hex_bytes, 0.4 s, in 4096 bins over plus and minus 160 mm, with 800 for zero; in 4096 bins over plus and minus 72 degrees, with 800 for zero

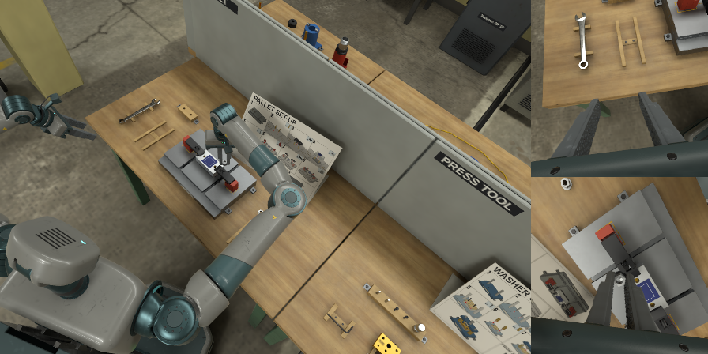R -47 1080 689, 0 100 -1, -100 0 -8, 16. L -572 1059 775, 38 85 37, 71 0 -71, 60. Base. Camera 1239, 9 86 50, 99 -10 0

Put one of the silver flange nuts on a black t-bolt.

7F08398968078097A9FFF8038057FF800800800887800800800
